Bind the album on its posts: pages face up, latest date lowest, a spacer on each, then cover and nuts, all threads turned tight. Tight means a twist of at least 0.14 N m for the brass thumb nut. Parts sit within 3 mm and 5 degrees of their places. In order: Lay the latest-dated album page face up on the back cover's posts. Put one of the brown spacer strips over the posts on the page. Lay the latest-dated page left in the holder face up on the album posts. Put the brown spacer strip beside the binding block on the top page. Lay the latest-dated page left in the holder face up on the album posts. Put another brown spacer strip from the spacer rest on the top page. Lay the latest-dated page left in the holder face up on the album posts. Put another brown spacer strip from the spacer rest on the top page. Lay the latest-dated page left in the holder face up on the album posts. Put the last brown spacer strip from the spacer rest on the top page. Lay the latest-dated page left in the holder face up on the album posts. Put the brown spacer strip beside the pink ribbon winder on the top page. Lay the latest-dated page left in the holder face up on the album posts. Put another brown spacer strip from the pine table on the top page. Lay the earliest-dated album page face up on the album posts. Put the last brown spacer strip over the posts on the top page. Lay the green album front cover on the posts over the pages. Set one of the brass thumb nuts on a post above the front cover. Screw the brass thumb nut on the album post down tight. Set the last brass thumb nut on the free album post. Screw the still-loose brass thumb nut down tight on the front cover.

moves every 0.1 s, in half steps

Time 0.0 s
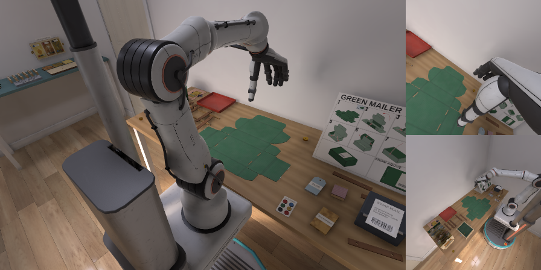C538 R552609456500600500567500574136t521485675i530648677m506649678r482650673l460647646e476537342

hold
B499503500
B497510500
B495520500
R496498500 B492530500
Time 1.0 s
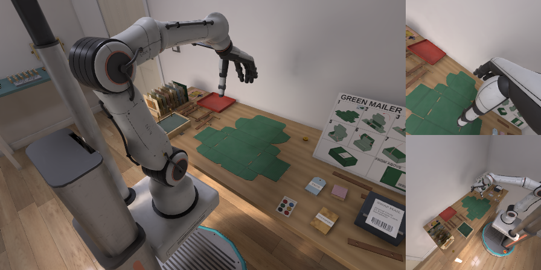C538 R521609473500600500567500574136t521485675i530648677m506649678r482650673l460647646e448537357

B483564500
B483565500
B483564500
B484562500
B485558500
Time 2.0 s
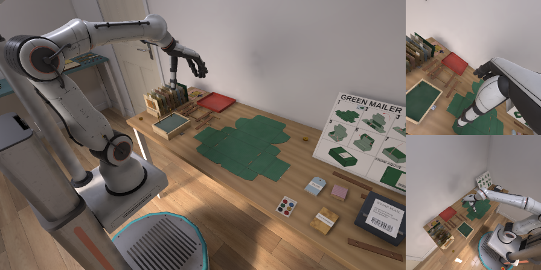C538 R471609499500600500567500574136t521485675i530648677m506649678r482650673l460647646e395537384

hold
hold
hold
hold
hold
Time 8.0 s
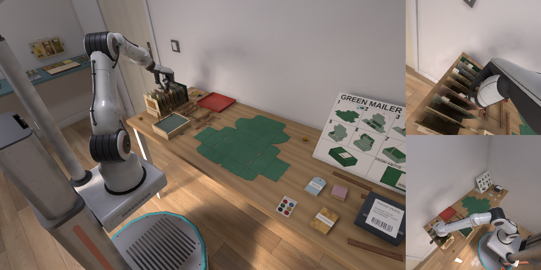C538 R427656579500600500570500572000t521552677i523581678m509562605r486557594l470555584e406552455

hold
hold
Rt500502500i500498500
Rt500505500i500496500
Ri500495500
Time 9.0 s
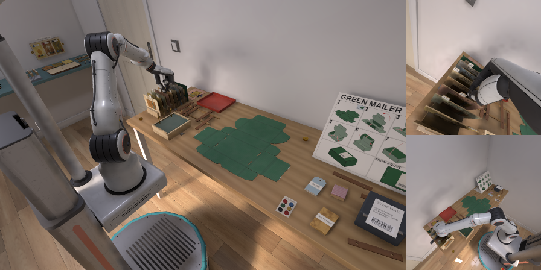C538 R427657579500600500570500572000t522559675i524577678m509562603r486557592l470556582e406552455

R500432498m500500495r500500496l501501496
R502416496m500500495r500500496l501501496
R502404496r500500496
R500396498t505527488i506470486m500500496r500501496l500501497
R500398498m500500496r499501496l500501497
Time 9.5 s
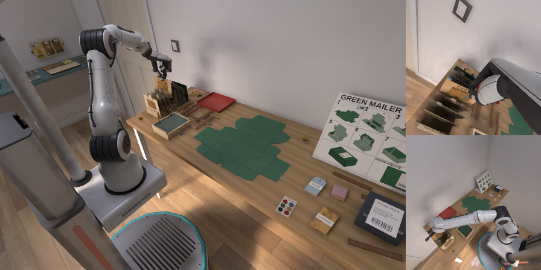C538 R427634579500600500570500572000t521560675i523576678m509561596r486557585l470557577e406548449

R500418496
R502442496m500501496r499501496l500501497
R502472498
hold
Rm500501498r500502499l500501499
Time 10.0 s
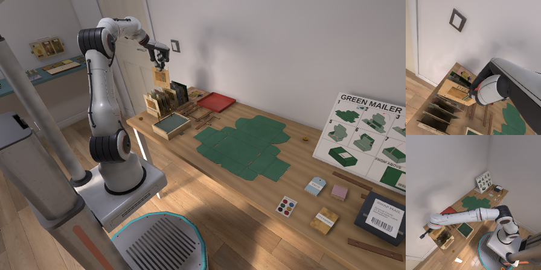C538 R427621579500600500570500572000t521560675i523576678m509563591r486558580l469559573e406547447

R500498496
hold
R503494488500504504500r500502499
R507492477499508508500
R515486460500514514500
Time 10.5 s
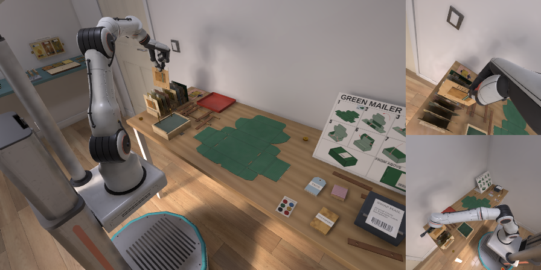C538 R428620576496600499573503569000t521560675i523576678m509564589r486561579l469560572e406547446

R520484447498520520500
R525484439499526524500
R524490435497526527500
R526494430497526527500
R526496430497526525500
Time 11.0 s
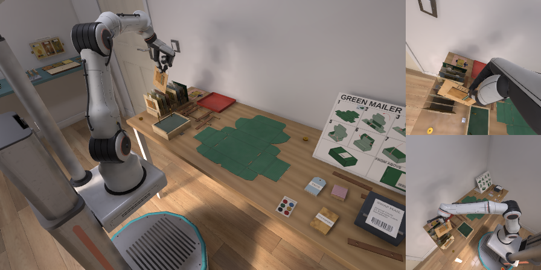C538 R433618560473596503584522550000t521560675i523576678m509564589r486561579l469560572e410541435

R526500430497526525500
R524502431497526527500
R524506431495526527500
R526508430495526525500
R526512430497526525500
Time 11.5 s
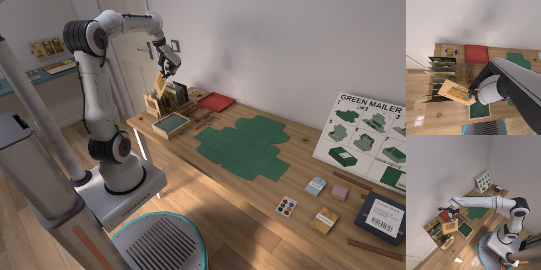C538 R439619542452587510586544528000t521560675i523576678m509564589r486561579l469560572e411538423

R524512431497526525500
R522516431497524525500
R522520433495524525500
R522522433495526527500
R522524433497526527500
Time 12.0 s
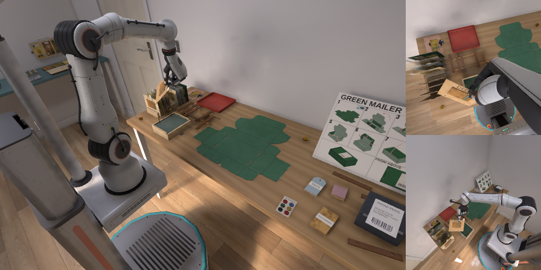C538 R444623525436574523576564506000t521560675i523576678m509564589r486561579l469560572e411536413

R522528433497524525500
R520532435497524525500
R519534439497526525500
R517538440497526525500
R517542442497524525500
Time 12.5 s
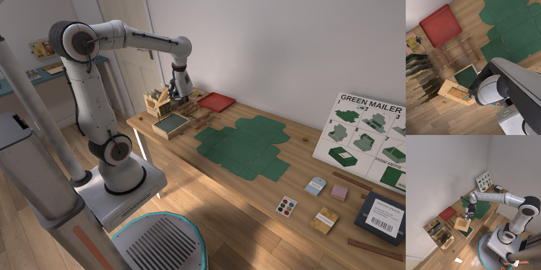C538 R449632509428557539558581488000t521560675i523576678m509564589r486561579l469560572e410535408

R516544446497524525500
R514548448495526525500
R512552452495526525500
R511558456497524525500
R509560459497524525500
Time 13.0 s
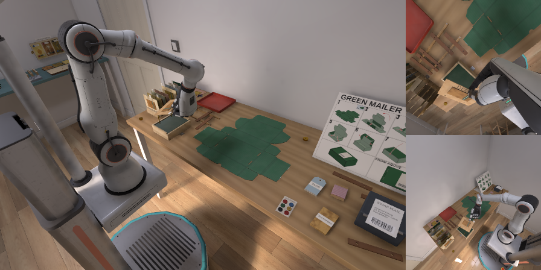C538 R453646497428541555533591475000t521560675i523576678m509564589r486561579l469560572e414536409

R508558465497524523500
R507554471496524521500
R504542479498518514500t506527489
R503528488499510510500
R499512494498504504500
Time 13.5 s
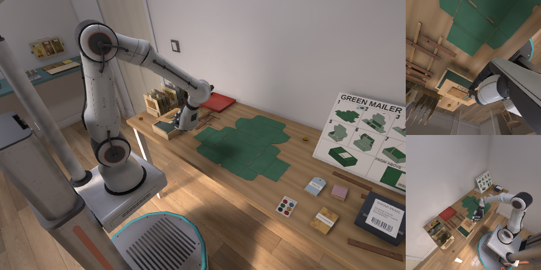C538 R454657492432530566513595470000t521560675i523576678m509564589r486561579l469560572e422537413

hold
hold
hold
hold
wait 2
R500500500
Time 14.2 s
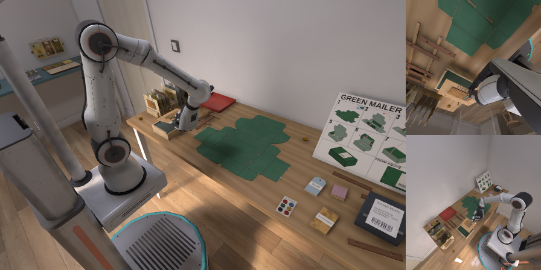C538 R454657492432531566514594470000t521560675i523576678m509564589r486561579l469560572e422537413

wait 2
R500498500
hold
R500498504
R501498512502500500500
R494498521504500500500
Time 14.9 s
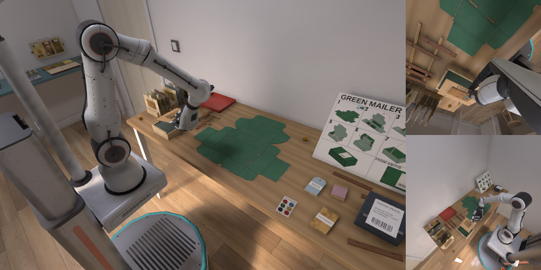C538 R455657493432531567514594470000t521560675i523576678m509564589r486561579l469560572e423537413

R479496525
R471494526
R474496521500502500500
R484502514
R491508509
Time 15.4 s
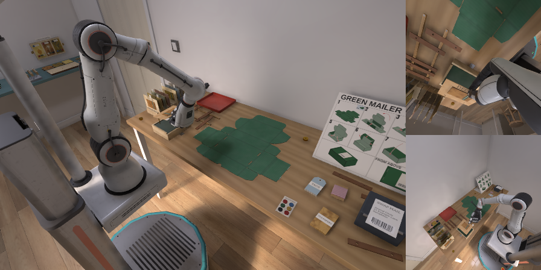C538 R449656500432531567514595471000t521560675i523576678m509564589r486561579l469560572e421537414

R495510505
R494510503
R494510503
R496510502
R498510500
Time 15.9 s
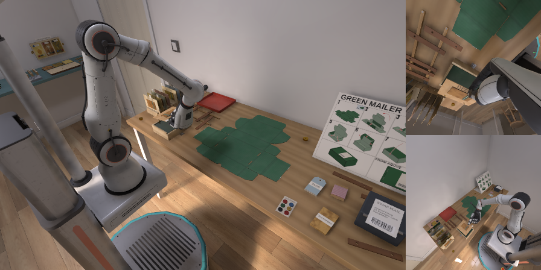C538 R447659501432530567514595471000t521560675i523576678m509564589r486561579l469560572e422538416

R498508498
R498506498
hold
hold
R500498500
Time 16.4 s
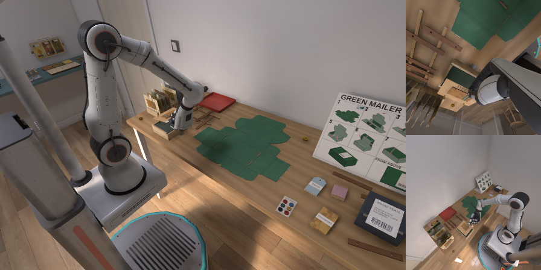C538 R447661501432530567514595471000t521560675i523576678m509564589r486561579l469560572e423538416

hold
R500502500
R500506498
R498514500498500498500
R498524500498500496500
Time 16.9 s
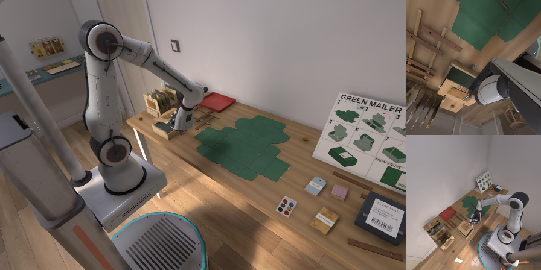C538 R447663501433531567514594470000t521560675i523576678m509564589r486561579l469560572e424538417

R498530500498500496500
R498530498496500497500
R500524500
R498518500498500496500
R498510500
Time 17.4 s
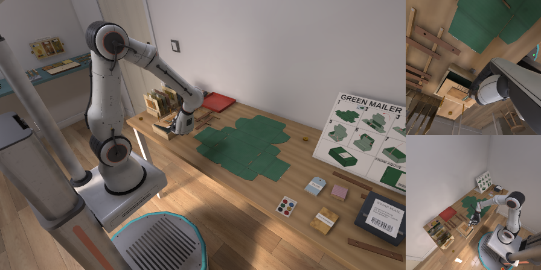C538 R447670501433535566517593468000t521560675i523576678m509564589r486561579l469560572e427540420

hold
R498500500t504514495i503484494
Rt500501500i500499500
Rt500499500i500501500
Rt500498500i500501500
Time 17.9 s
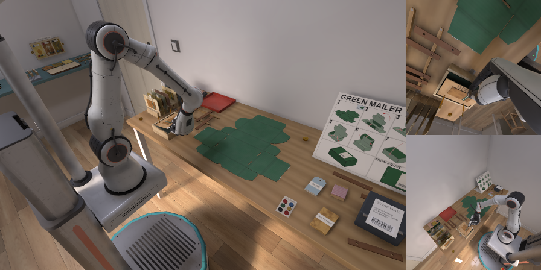C538 R447671501434535566517593468000t521558676i523578679m509564589r486561579l469560572e427540420

Ri500501499
Rt500498500i499502500
Rt500497500i499504500
Ri499504500
Ri500502500
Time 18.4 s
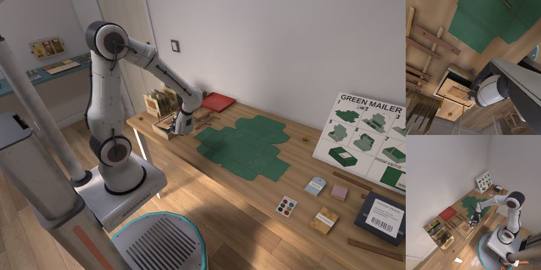C538 R447671501434535566517593468000t521555676i522582678m509564589r486561579l469560572e427540420

hold
R503498496
R511498489
R520492479
R527484473
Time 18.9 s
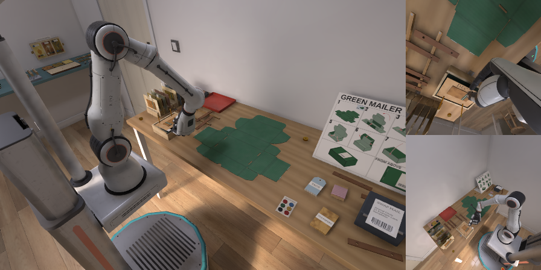C538 R450670498434535566517593468000t521554676i523582678m509564589r486561579l469560572e427540420

R530468468i500499500m500500502r500499501l500499501
R530446468t501498500i499500500m500499507r500498506l501498505
R525436473t501497501m500499506r500498505l500498504
R516444482m500499510r500498509l501498508
R509462491t500498501m500501506r500500506l500499505
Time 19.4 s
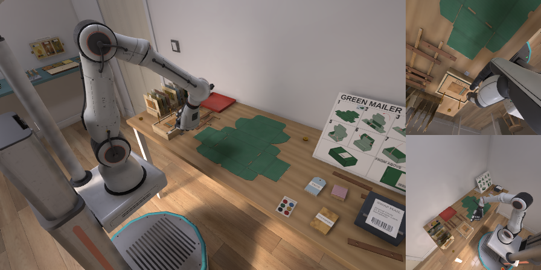C538 R457656492434536566518593467000t522551677i522582678m509562599r486558588l469557579e422537413

Rm499501505r499500505l500501504
Rt500499500m499500503r500500503l500500502
Rm500500503l501500502
Rr500499502
R500498498t500498501i500504501
Rt499484503i498520503m500500501
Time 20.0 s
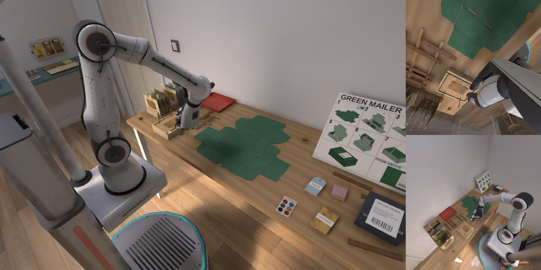C538 R457655492434535566517593468002t521550677i522583678m509563604r486558592l469557583e421537412

Rt499462504i497543503m500499501r500500501
Rt500448500i498548500m500499501l500499501
Rt501451495i500544494
Ri502525494
Rl501499501
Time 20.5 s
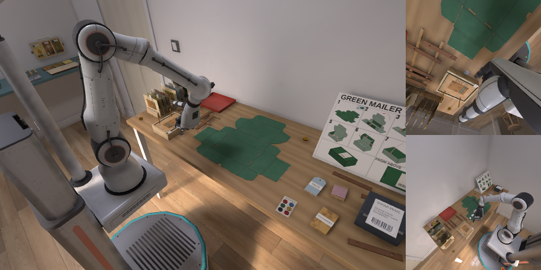C538 R457655492433535566517593468092t521489676i521641678m509562605r486558593l469556584e421537412

Ri501507498
hold
Rt500499500
hold
hold
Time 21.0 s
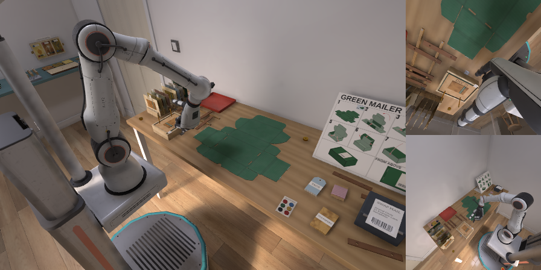C538 R457655492433535566517593468100t521484675i522648676m509562605r486558593l470555585e421537412

R503498506496500497500t500510502i500495502
R508498515493500493500t500514502i500489502
R516496528486498486500t500514501i500489501
R521496540481498480500i500490500
R524496547479496476500i500489500
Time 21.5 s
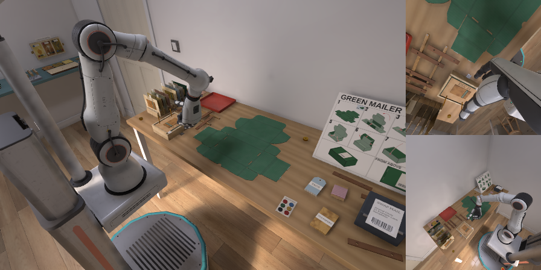C538 R460656497437548561527587459078t521499678i522635678m509562605r486558593l470555585e420537414

R524500549479496474500i500488500
R524502549479498474500t500501498i500488500
R524504547479498474500t500508500i500489500
R522506548479498474500t500511500i500488497
R522510548481498474500t500511500i500488491
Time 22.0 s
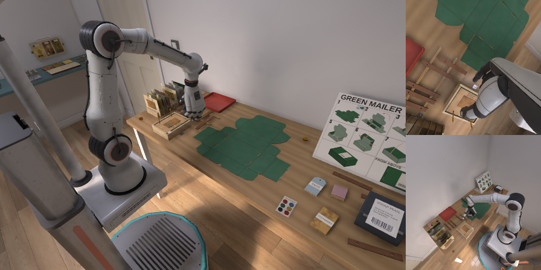C538 R467658510449573546547568444060t521507677i522615678m509562605r486558593l470555585e423539424

R522514548481498474500t500510500i501488483
R520518546479498474500t500510499i502489482
R517522544479498474500t500510494i502490488
R517526542479498474500t500510487i501490495
R517530538479498474500t501511480i500497499
